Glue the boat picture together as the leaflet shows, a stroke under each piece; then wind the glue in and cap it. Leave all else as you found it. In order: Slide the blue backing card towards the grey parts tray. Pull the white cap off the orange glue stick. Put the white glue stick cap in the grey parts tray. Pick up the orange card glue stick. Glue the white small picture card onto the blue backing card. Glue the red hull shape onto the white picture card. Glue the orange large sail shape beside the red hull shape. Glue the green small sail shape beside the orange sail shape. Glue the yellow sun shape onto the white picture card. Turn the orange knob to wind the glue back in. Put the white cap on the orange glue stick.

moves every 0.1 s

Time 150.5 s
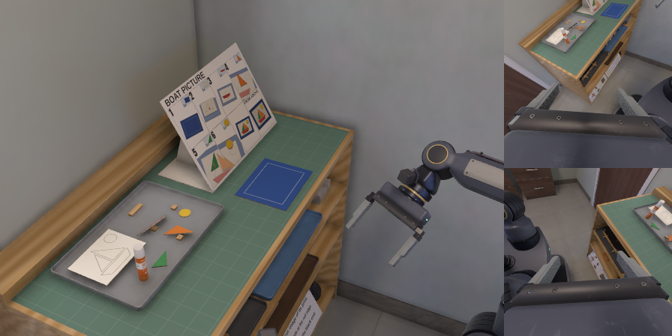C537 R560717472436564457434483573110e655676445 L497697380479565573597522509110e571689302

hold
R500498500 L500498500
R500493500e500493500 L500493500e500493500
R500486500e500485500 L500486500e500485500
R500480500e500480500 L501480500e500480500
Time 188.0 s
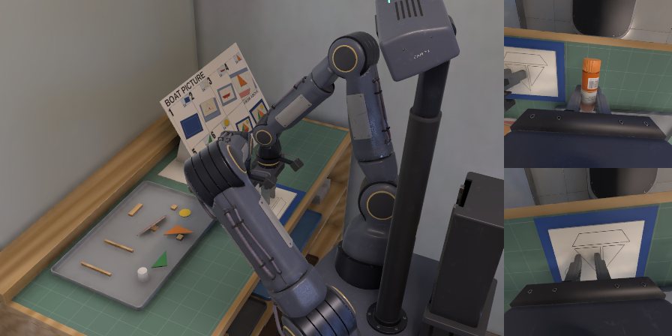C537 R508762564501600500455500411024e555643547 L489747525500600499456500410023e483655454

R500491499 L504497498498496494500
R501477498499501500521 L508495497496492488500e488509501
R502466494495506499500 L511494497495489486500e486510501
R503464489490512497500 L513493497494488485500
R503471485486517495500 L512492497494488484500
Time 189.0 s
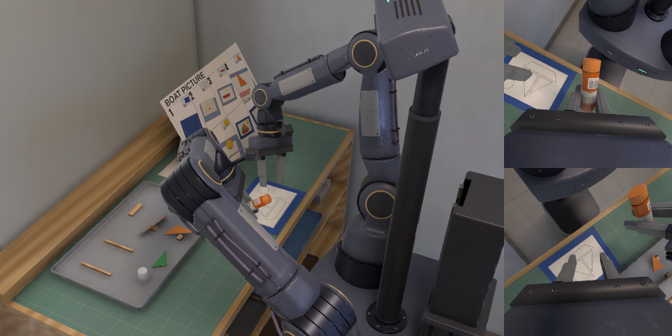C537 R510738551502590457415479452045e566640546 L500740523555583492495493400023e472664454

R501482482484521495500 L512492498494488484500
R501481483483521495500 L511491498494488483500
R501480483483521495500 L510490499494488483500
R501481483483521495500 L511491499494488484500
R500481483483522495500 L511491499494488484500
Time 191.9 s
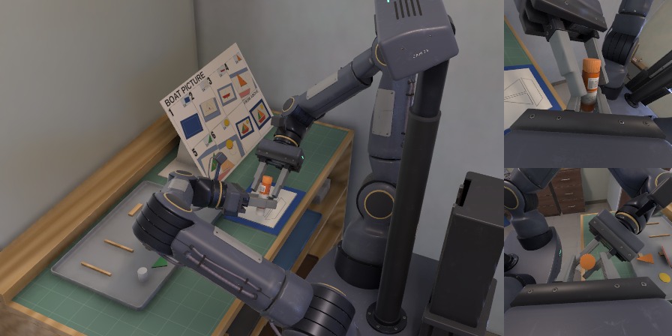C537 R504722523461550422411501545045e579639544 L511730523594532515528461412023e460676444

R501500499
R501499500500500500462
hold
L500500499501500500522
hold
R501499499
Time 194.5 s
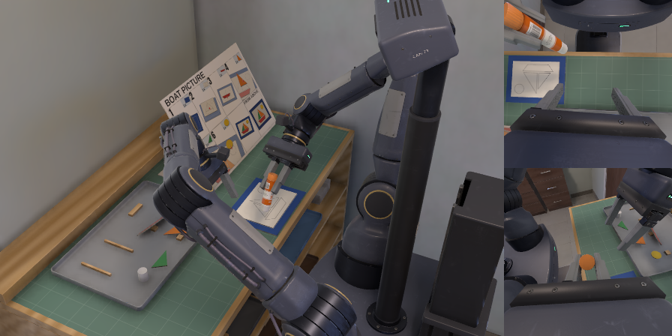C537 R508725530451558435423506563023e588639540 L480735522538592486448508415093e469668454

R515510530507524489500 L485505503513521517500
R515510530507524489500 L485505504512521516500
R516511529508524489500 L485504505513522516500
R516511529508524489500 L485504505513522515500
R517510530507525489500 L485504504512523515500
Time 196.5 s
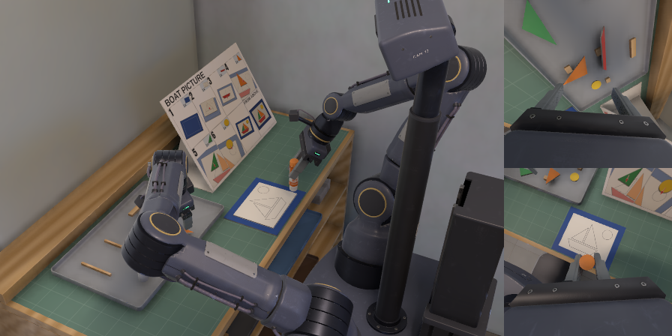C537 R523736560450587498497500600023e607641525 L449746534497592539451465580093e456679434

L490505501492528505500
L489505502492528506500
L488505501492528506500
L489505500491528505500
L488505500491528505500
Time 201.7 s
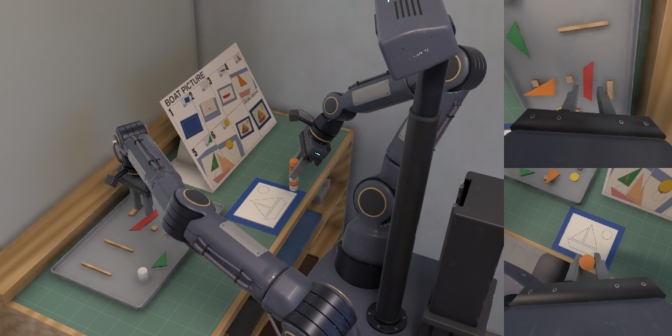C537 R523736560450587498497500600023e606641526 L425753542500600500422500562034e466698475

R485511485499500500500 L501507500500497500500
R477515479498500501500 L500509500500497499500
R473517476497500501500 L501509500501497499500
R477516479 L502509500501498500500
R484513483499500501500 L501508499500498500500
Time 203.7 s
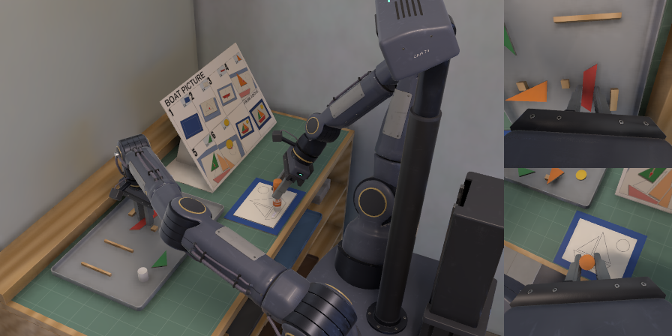C537 R512748555449586494497505600023e590639539 L425762543500600500417500556021e464703475

R505502506
R504502506
R504502506
R504502507
R504502507 L501499499
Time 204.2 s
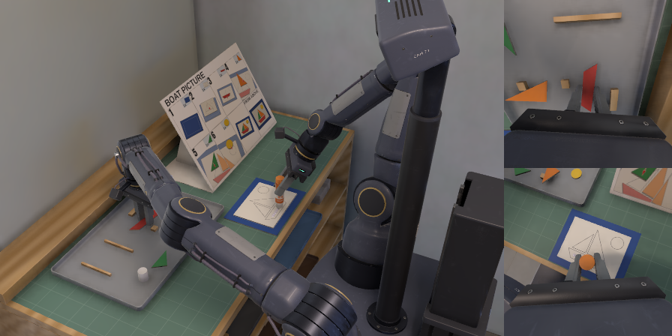C537 R514748558449586494497505600023e590639539 L425762543500600500417500556021e464703475

R504502506 L501488499
R505502506 L504475500501500501500
R505502505 L513474503505500502500
R504502504 L523481506509499503500
R503501504 L528485507511498504500
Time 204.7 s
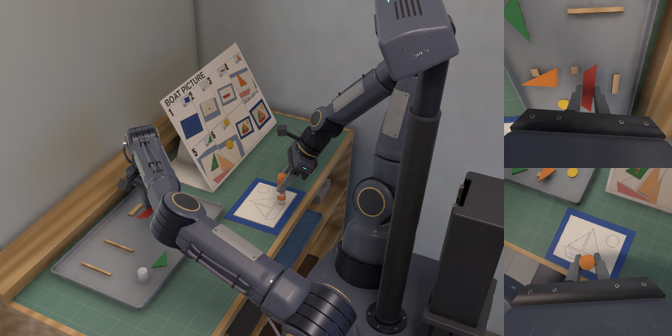C537 R515748561449586494497505600023e590639538 L430753545497600507417494556022e462695468

R503491503 L536486509514498505500
R502479502 L544487511516498506500
R506476514 L550488511517498506500e499476476
R512481534 L555490512517498506500e504478484
R516487548 L557493513513498504500e511479497
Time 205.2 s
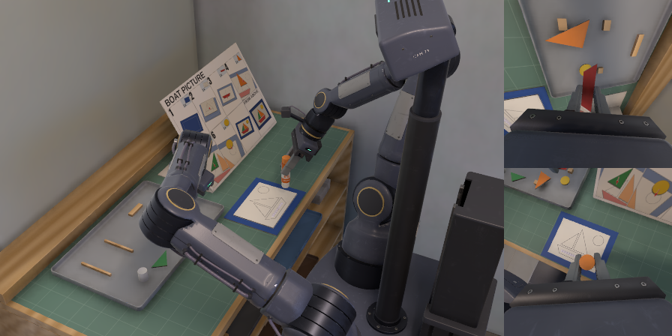C537 R519739572450586495497505600023e595639535 L458746552483591537418466545022e461680454

R517491552 L558496511507498502500e515483510
R518492555 L559499510502498500500e518488520
R519493555 L559502508496498498500e520494528
R518493553 L558507506490497495500
R517493552 L559510506486497492500
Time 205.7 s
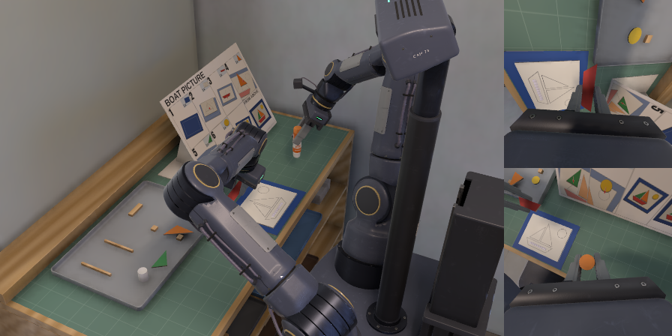C537 R528735602450586494497505600023e584640544 L490748558485594531414472543022e471674466

R515494544 L558512505483498491500
R512494535 L559512504481498491500
R507496520 L550510502483498492500e528521538
R503498507 L538508501487499493500e522520529
L524505500492499496500e515513518
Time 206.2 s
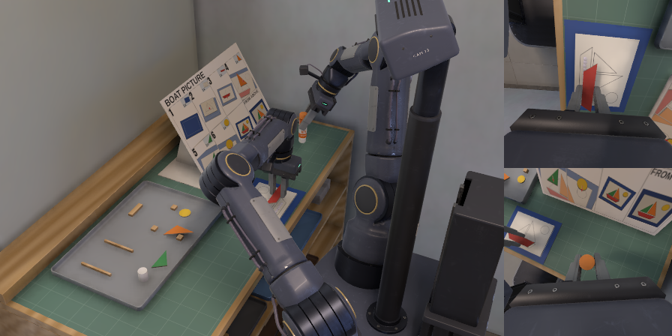C537 R532733616450586495497504600023e578643553 L516754561500600501410499544022e486683487

L511501499
hold
L500499499
hold
hold
L496506491
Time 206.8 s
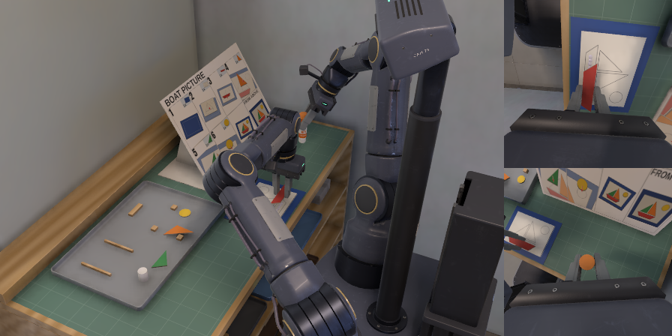C537 R532733616450586495497504600023e578643553 L517754560500600500410500544022e487684489

L491511484
L491511484500500499500
L495509489
L498507494
L499505497
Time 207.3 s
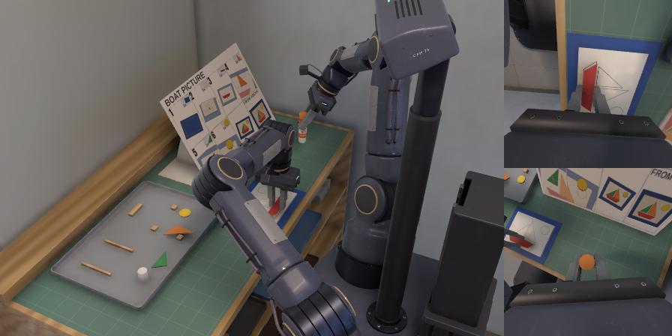C537 R532733616450586495497504600023e578643553 L514759555501600500410500544022e482684485

L499505498
L500504499500500500510
L501502499500500500508
hold
hold
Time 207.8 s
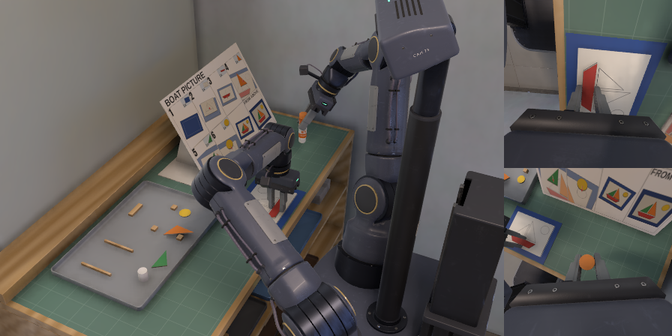C537 R532733616450586495497504600023e578643553 L514761555501600500410501544030e482685485

hold
hold
L500499499
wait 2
L503494497
L507491495
L510495494
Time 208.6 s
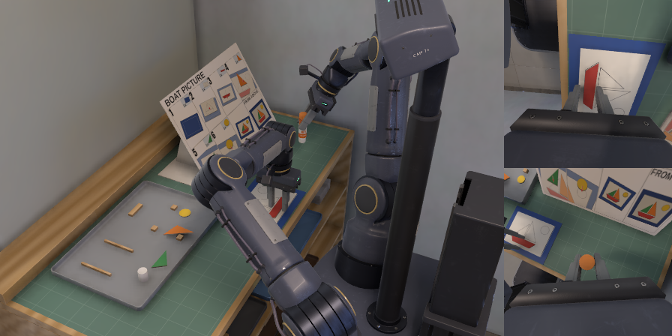C537 R532733616450586495497504600023e578643553 L515760554501600500410501544030e482684485

L511501494
L507506496
L502507498
L500505498
hold
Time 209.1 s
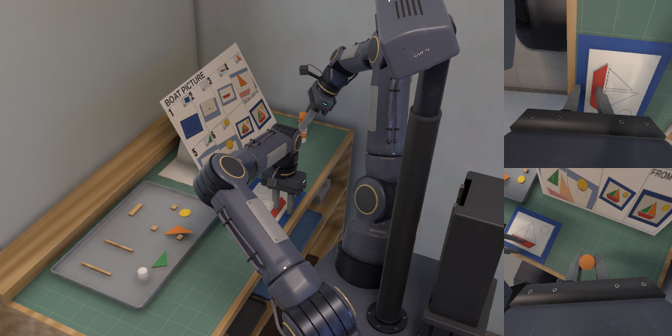C537 R532733616450586495497504600023e578643553 L518761553501600501410500544029e483683485

hold
L499489498500499500500e499498498
L495476498502496500522e496491491
L485474498508488499500
L475480496513481498500
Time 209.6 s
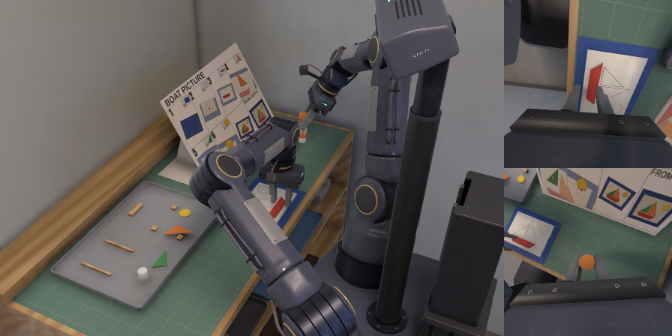C537 R532734616450586495497504600023e578643553 L515754552500600506407498536036e480679480

L469485495516477498500
R500499496500499500500 L469488495516477498500
R497500488500494500500 L468489495516476498500
R493500476501489500500 L467490495516476498500e489485467
R488500463502483501500 L466491494514475497500
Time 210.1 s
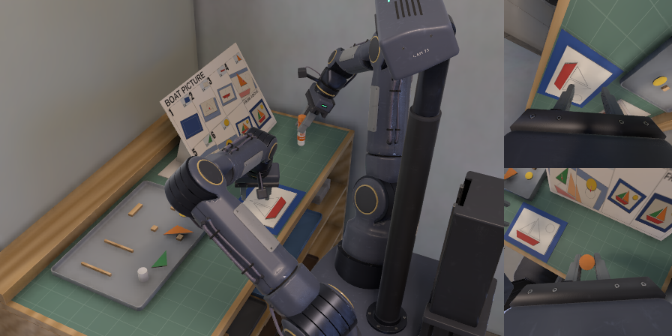C537 R531734611450586491488504599023e579642551 L497747550494594535400497491051e472669460

R485501454501479501500 L464492492512474497500
R484502451501476500500 L464494491509473496500
R485502450501476500500 L463497491505473495500
R485501450501476501500 L463500490502473494500
R485501452501477501500 L463501488499472493500e496502495
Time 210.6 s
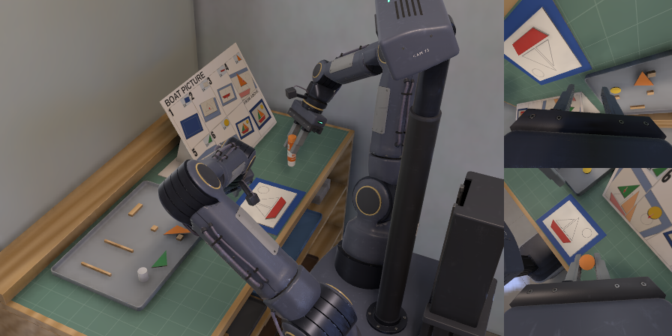C537 R522735584457586473447501585023e582640546 L477745545481589541418509443051e472663450

R489501462501482500500 L465504488495473491500
R492500473500487500500 L467507488493475490500
R496500485500493500500 L470507488491476489500
L471508487490476488500
L471509487489476488500
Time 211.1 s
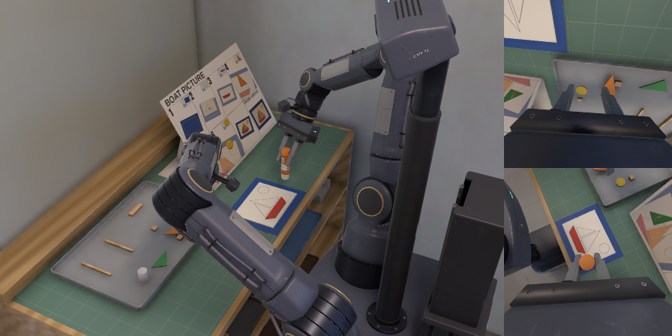C537 R519736572464587465431500572023e583640545 L460748540484596522453512412051e468668453

L472508488489477488500
L474507489490479489500
L478506490492482491500
L488503494495489495500
hold
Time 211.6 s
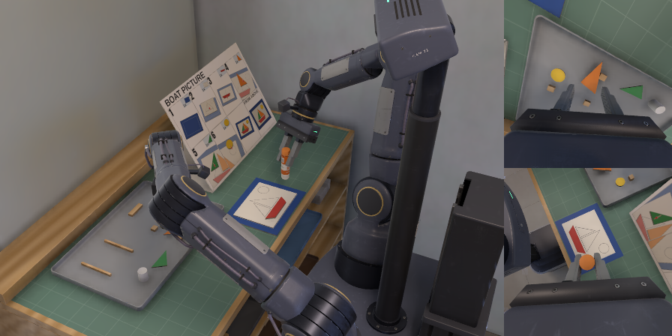C537 R519736572464587465431500572023e583640545 L446753534500600500493500400051e465677459

hold
hold
R491504493500500501500 L499509498500502500500e495508499
R482510487501500502500 L497519498500504500500
R474516482 L497520498
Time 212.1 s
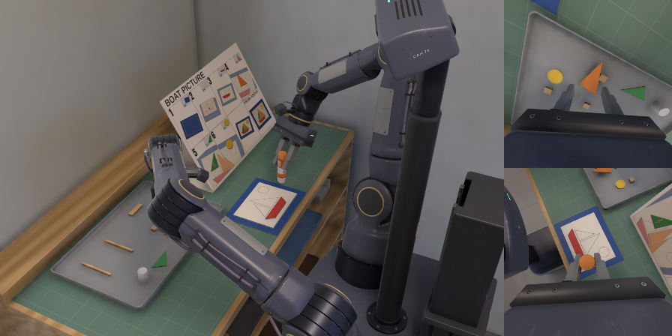C537 R515738570463586465431499572023e581640546 L446757534500600500490500400051e463680459

R470518480502500502500 L498514498501502501500
R474516482502500502500 L499511499
R481511487 L500508499
R489509492501500501500 L501505499
R497506496 L501502499500500500484
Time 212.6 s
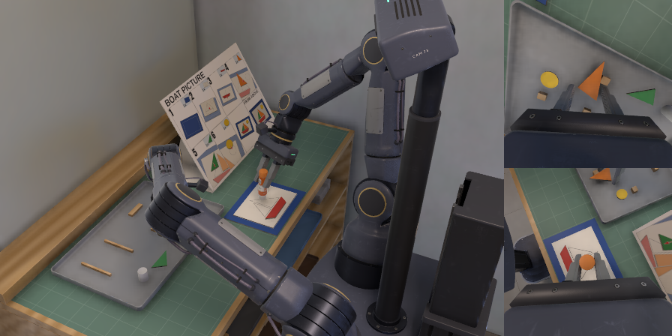C537 R503746562461586467431496572023e573642550 L445762534499600500488500401051e463682460

R500505498500500501500
R501506499
R503503498
R505502496
R506502495
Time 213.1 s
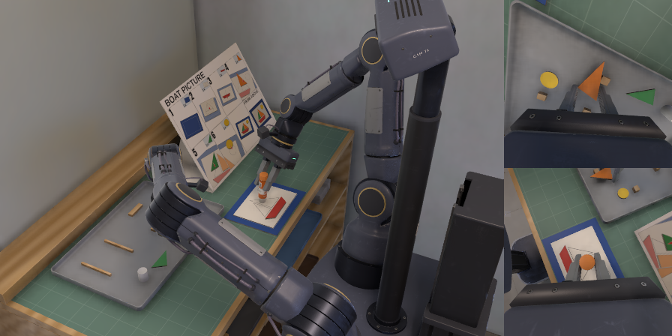C537 R503748561460586468431495572023e573642550 L445762533499600500488500401039e463682460

R507502494
R507502494
R507502494 L501500499
R507502494 L501488499500501500500
R507502494 L503475500501503501500
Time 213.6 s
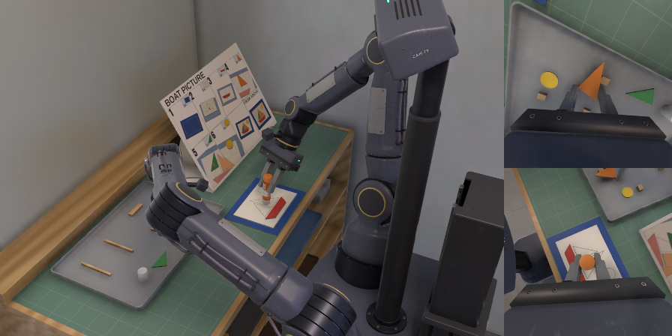C537 R506748559460586468431495572023e576641549 L445761533500600500488500401039e463681460

R508502494 L510472504503511505500
R508502494 L517477507505520509500
R507502494 L521485510506524511500e506484492
R506500494 L521491511506525511500
R505489496 L521493511506525510500
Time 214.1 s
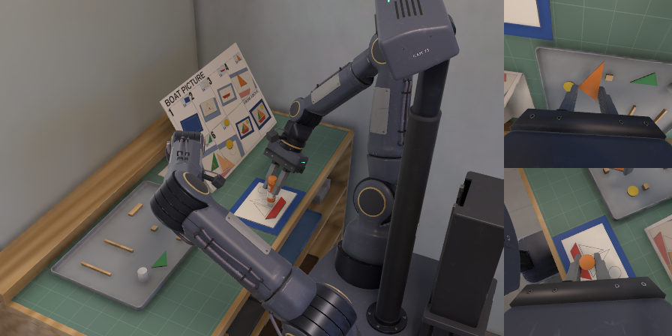C537 R509748557460586468431495572023e578641547 L454751538486598511454503411039e467672456

R506478499 L522492510506525511500
R519475505 L523492510506526511500
R535479510 L523492511506526511500
R546484514 L524493511506526510500e502495496
R549489515 L524494510504526509500e500499497
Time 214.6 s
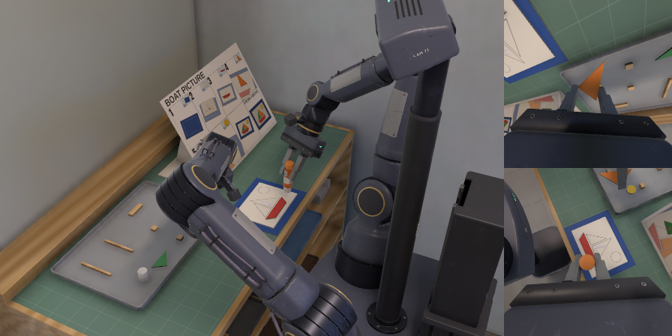C537 R523737561460586468431495572023e591639538 L466747545476592531417497445039e470666453

R549491515 L524495510503526509500e500500499
R548491514 L526496511502527508500
R539493511 L527497510501527507500
R529495508 L527499509500527507500
R515497504 L527500509498527506500
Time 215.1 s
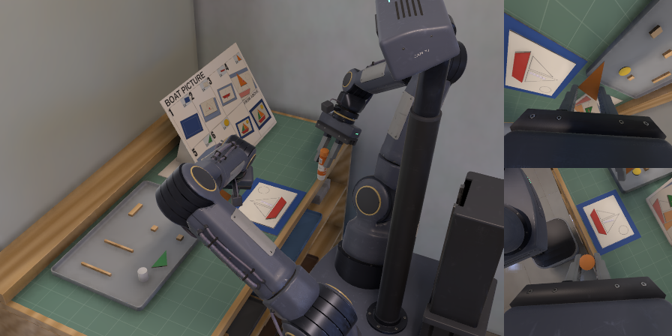C537 R545733568460586467431495572023e597638530 L480745551482588545402484493039e470667454

R505499501 L527501508496528506500
L526502508495528506500
L527503507494527505500e497516516
L527504506492527505500e499518520
L526505506491526505500e503516523
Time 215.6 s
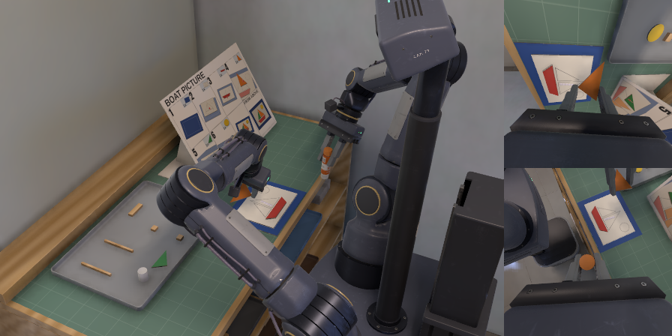C537 R546733569461586467431496572023e597639530 L494747556496591540414477545039e469674462

L526506506489526504500e507516527
L525507505489526504500e510516529
L524507504489526505500e514515529
L525506504488526505500e518515531
L524506504488525505500
